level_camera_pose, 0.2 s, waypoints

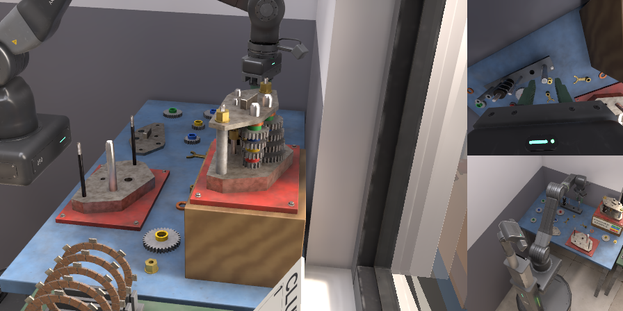R 72 407 1093, -1 100 0, -45 0 -89, 40. Base. Camera 566, 1 44 90, 100 -3 0
R518602523499600500455500411040 B500500500

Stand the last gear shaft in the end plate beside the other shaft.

R518602524500600500454500411040
